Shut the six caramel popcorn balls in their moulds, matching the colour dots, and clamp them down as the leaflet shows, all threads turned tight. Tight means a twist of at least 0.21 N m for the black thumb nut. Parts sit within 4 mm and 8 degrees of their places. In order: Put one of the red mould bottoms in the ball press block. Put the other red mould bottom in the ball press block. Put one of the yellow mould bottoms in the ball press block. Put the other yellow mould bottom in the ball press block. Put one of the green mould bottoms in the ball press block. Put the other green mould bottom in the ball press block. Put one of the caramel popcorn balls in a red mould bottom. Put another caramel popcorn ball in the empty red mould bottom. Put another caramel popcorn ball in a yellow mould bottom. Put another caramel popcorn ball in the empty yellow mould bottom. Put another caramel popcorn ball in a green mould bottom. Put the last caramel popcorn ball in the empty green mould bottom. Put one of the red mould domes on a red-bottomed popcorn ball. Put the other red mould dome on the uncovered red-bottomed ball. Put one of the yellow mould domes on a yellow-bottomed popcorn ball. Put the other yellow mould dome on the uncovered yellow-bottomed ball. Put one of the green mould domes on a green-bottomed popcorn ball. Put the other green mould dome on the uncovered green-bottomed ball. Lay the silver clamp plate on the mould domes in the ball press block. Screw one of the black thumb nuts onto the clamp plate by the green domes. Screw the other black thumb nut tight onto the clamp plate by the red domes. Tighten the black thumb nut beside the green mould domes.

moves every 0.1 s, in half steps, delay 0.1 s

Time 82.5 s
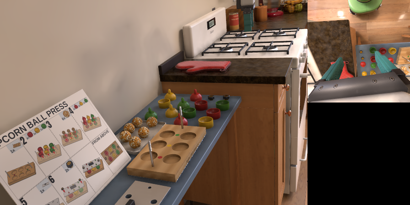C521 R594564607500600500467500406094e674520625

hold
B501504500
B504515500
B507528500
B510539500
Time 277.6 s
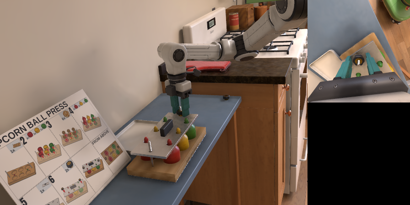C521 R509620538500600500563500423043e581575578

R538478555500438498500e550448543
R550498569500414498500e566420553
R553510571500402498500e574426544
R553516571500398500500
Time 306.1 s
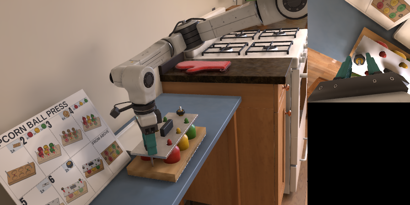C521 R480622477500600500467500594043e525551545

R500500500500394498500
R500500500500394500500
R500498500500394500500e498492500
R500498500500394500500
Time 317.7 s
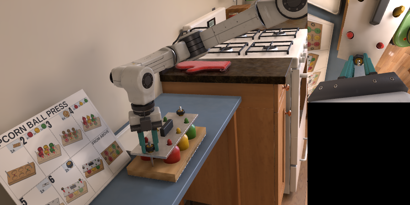C521 R480623477500600501600500501029e528559544

R503500496498518500500
R500498500
hold
hold
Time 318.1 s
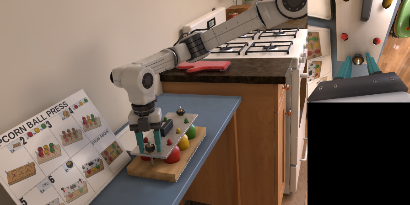C521 R480623477500600500599500488043e529561544

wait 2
R500500500500458500500
R500500500500414500500
R500498500500398500500
R502500500500398500500
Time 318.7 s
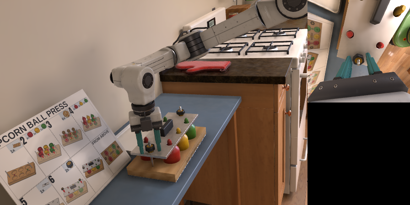C521 R480623477500600500598500519043e528559544

R500500500500398500500
R500498500500398500500
R500498500500398500500
R502500500500396500500
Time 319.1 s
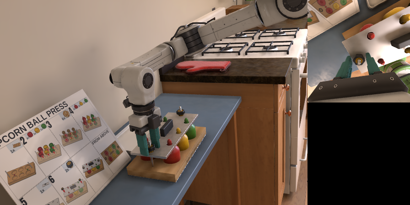C521 R480623477500600500559499581043e526554545

R502500500500396500500e497488504
R500498500500398500460
R500498502500398500460
R500498502500404500460
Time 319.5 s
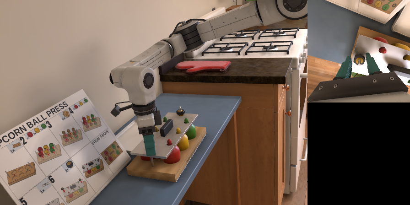C521 R481623477500600500486500599043e525551545

R500500500500440500460
R500500498498478500500
hold
hold
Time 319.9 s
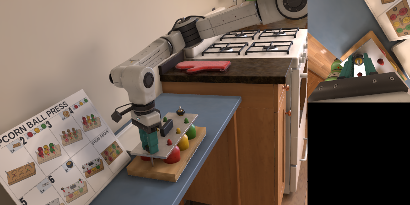C521 R480623478500600500444500583031e524548546

hold
hold
R501500496500534500500
R501500496500564500500
R501500496500570500500
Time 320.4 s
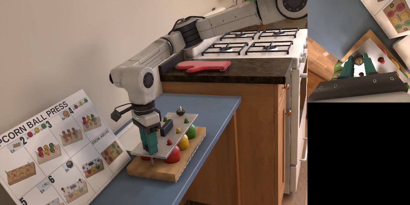C521 R480623477500600500457500590031e525549546

R500500498500564500500
R500500498500560500500
R500500498500560500500e506518499
R501500496500560502500
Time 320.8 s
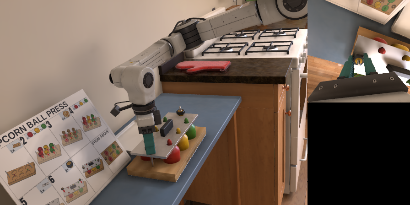C521 R480623477500600501500499600031e525550545

R501500496498560502500
R501500496498560500500
R500500498498560500500
R500500498500560500500
